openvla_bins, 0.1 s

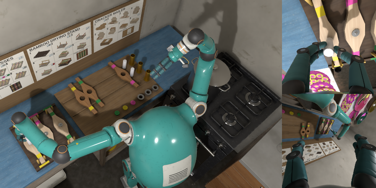R 75 -115 1247, -71 58 41, -20 39 -90, 126, tips 0 -75 146, 12 74 147, -12 74 147. L -651 250 1519, -17 54 83, 93 -20 31, 17, tips 0 19 145, 12 -13 146, -12 -17 146. Base. Camera 1600, 13 -54 -83

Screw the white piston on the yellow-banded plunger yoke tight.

128 128 128 128 128 128 255 128 128 128 128 128 128 128 128 128 128 128 128 122 151 161 4 128 128 128 128 128 128 128 128 128 128 128 128
